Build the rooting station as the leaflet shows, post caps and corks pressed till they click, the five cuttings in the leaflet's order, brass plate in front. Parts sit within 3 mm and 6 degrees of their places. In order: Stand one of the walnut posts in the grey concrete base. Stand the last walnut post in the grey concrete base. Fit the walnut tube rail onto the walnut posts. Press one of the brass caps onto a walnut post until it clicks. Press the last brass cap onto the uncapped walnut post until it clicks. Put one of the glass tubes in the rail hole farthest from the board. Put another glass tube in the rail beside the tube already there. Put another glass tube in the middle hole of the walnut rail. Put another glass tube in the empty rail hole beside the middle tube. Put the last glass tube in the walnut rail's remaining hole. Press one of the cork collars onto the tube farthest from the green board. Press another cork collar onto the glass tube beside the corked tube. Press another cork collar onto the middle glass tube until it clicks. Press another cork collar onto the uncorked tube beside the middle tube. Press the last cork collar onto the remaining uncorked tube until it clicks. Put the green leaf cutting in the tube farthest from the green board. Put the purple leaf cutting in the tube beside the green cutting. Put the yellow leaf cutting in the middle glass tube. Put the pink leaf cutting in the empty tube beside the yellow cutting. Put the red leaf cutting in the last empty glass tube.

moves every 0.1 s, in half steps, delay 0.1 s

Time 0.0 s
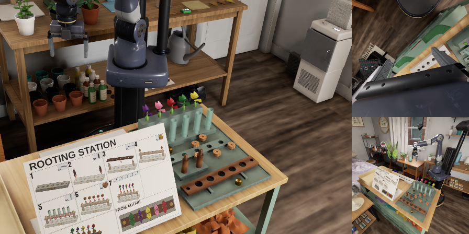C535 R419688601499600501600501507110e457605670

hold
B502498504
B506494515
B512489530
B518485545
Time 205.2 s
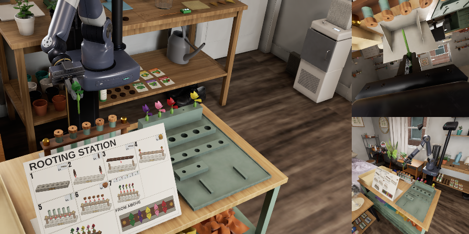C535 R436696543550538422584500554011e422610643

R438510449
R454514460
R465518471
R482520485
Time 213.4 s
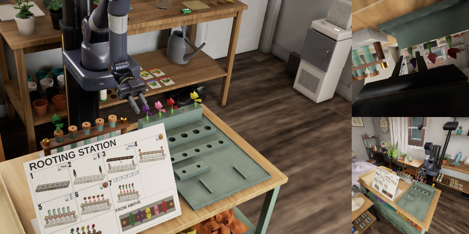C535 R490732583551537422584500554030e463627624

R516512473
R509508482
R505504491
hold
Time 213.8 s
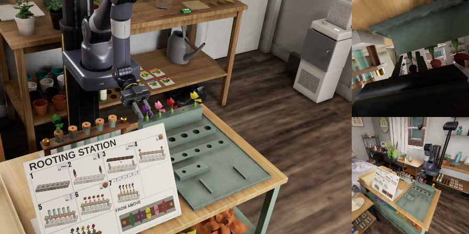C535 R494735578551537422584500554030e465630622

hold
hold
R498498500500500500470
hold
hold
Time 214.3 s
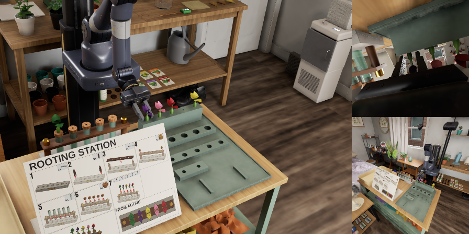C535 R494735577551537422584500554026e465630622

hold
hold
hold
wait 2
R498482500
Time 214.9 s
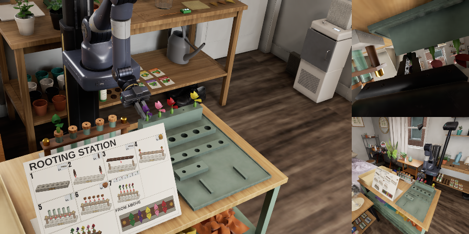C535 R494735577551537422584500554011e465630622

R498460500
R498434500
R500414500
R498396502
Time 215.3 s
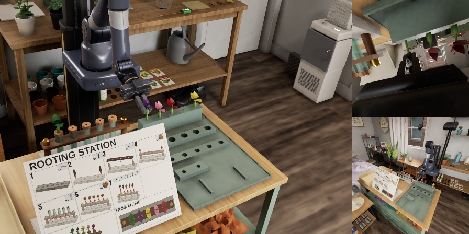C535 R494725577550537422584500554011e461622629

R495392505
R485400508
R476416514
R466442519
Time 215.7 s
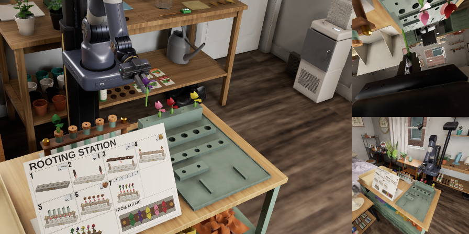C535 R492704579550537422584500554011e447607653

R457464523
R452482517
R453494507
R450498491
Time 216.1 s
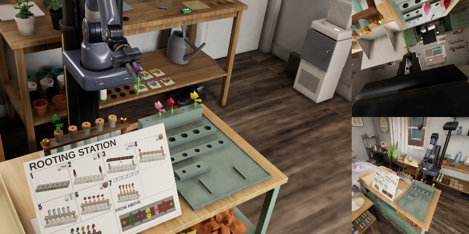C535 R483697583550537422584500554011e437603667

R444500478
R434498463
R428498450
R424498437
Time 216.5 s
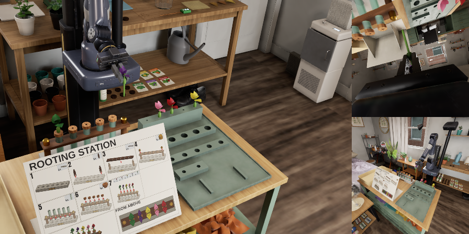C535 R470697577551537422584500555011e434603666

R420500427500500500500
R421500421
R423500419
R423500419
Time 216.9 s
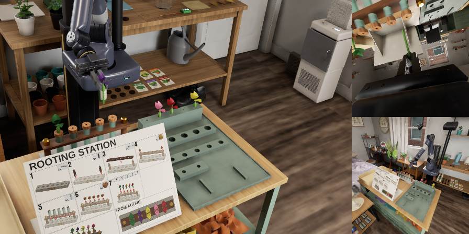C535 R454697561551537423584500555011e430605655

R425502420
R433506429
R442510440
R457514454498500500500
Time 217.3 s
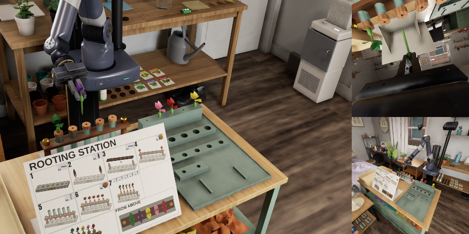C535 R439698545551537423584500555011e423610642

R469518466
R483522482
R495524495
R500516500
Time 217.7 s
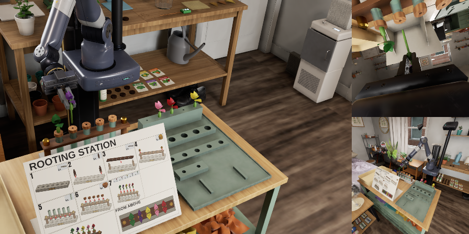C535 R433702538551537422583500555011e418615634

hold
hold
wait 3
R502498502
hold
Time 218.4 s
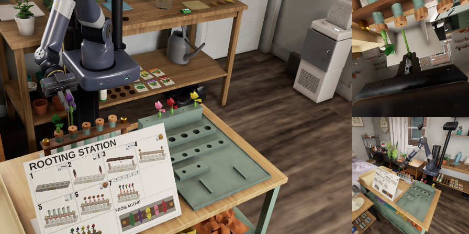C535 R433704538551537422584500555011e418616633

hold
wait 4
R500506502502500500500
R500514502
R500518500
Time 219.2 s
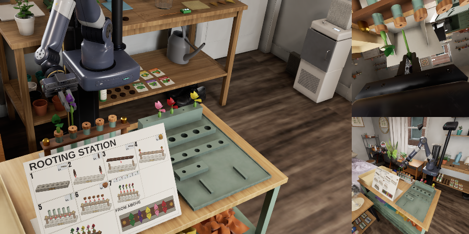C535 R433704538551538423584500555011e418616632

R498518500
R498520502
R500526502
R500534502
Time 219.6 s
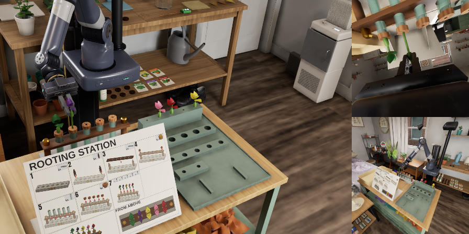C535 R433709538551538423584500555011e417618630

R500538502
R500540502
R500540502
R500532502500500502500
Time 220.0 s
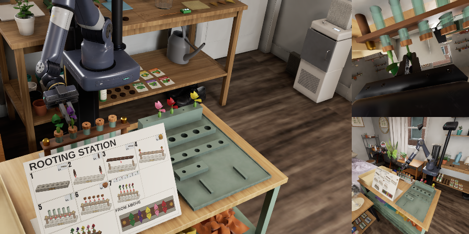C535 R433717538551537423584499555011e415622624

R500520500
hold
R500502502
hold
hold
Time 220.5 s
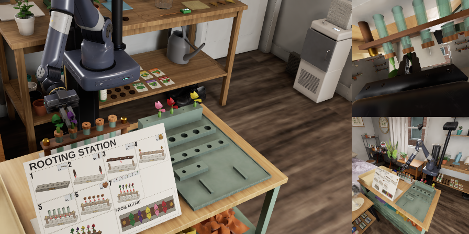C535 R433721538551538423583500555011e414625621

R500500500500500500500
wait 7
R500500500500500500519
hold
hold
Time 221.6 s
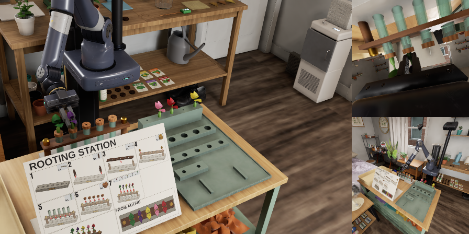C535 R433721538551537423583500555016e414625621

hold
hold
R500498502
R499496504
R492494515
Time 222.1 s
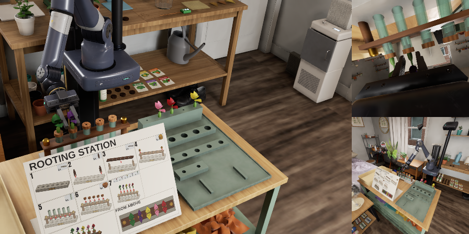C535 R433721538551537423583500555030e414625621

R482488531
R469478549
R461468564
R467462578
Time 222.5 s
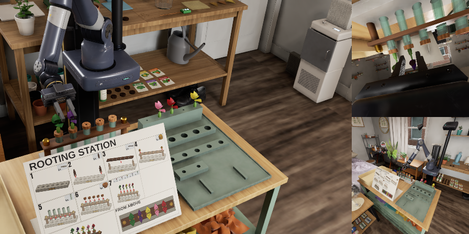C535 R428717546551537422584500555030e412622625

R480458584
R500462581
R520464578
R542466575
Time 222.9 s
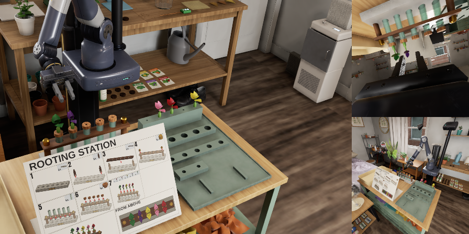C535 R426709564551537422584500555030e412613640

R562468574
R579474565
R588478558
R593482553
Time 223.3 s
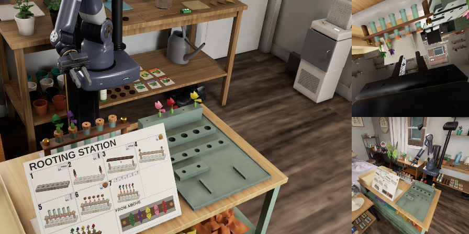C535 R440703579551537422584500555030e421606655

R594486549
R588492545
R581498542
R574502535
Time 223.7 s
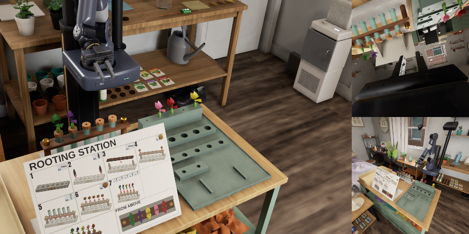C535 R459701589551537422584500555030e431603668

R563504531
R557508530
R553508526
R550510525
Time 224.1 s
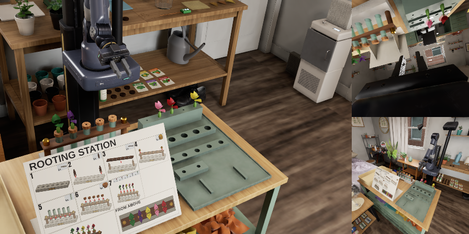C535 R472702596551537422584500555030e433603672

R551510527
R553514526
R555516528
R559520530
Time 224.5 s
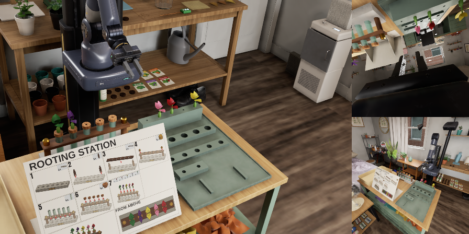C535 R483705602551537422584501555030e438603669

R564524533
R573530540
R579536543
R585542544
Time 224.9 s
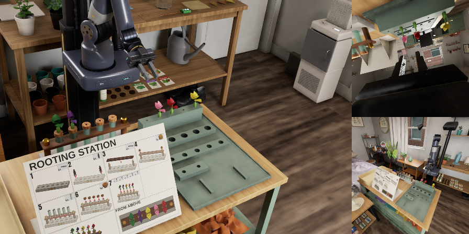C535 R498710609551537422584500555030e452606664

R587546544502502500500
R587548540
R584546534
R581546524
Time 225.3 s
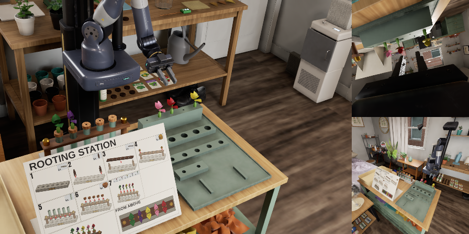C535 R517720618550537422584500554030e475614666

R575542513
R563536499
R547528487
R527518480
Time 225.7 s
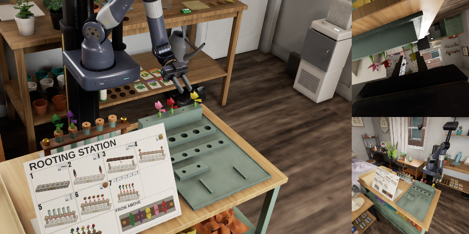C535 R533729620550537422584500554030e489624668

R515510480
R506504489
hold
hold
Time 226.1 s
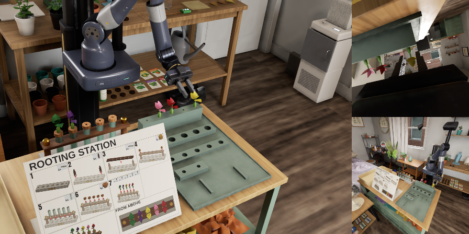C535 R536731617550537422584500554030e493627665

hold
hold
hold
R496498499
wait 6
R502504486498498500500
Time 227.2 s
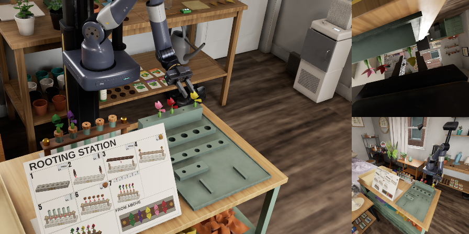C535 R536731616550537422584500554030e492627665

R508508471
R515512463
R519514463
R518512469
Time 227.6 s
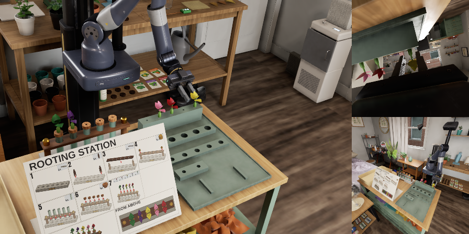C535 R539733611551537422584501555030e494629661

R511508478
R504504489
hold
R498498500500500498500
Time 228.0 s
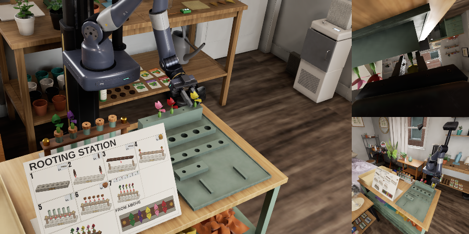C535 R541735606551537422584501555030e495632657

hold
hold
R498498500500500500470
hold
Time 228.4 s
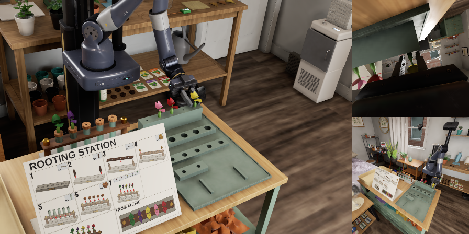C535 R541735607551537422584500555029e495632657

hold
hold
hold
hold
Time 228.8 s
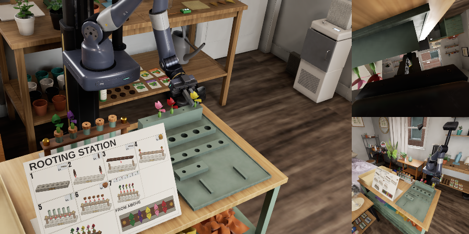C535 R541735607551537422584500555011e495632657

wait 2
R498482500
R498462500
R498438500
R498418500
R496400501
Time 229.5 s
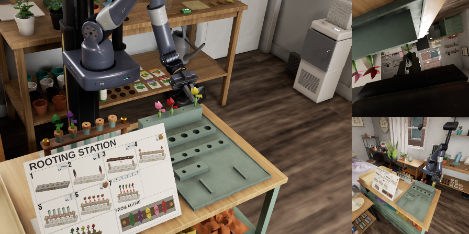C535 R541728607551536422584500555011e490626659

R494394503
R489402508
R479416511
R466438517
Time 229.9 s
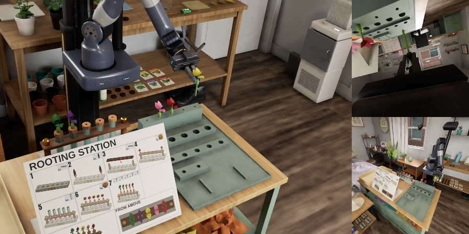C535 R540706608551537422584501555011e471612666

R457460521
R448478518
R440492507
R425498485
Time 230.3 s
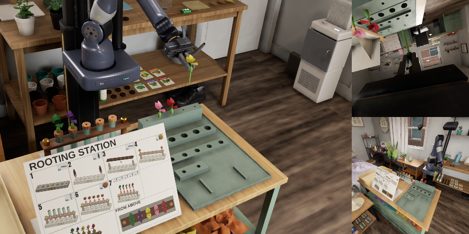C535 R531697612551536422584501555011e457606671

R414498464
R412498453
R415498446
R425498445
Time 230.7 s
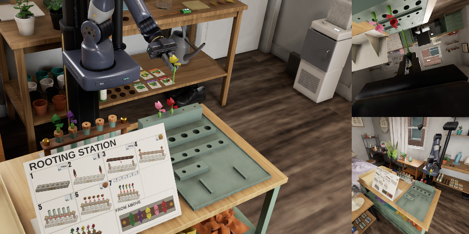C535 R514697606551536422584500555011e446604671

R433498447
R440498450
R445500454
R446500453
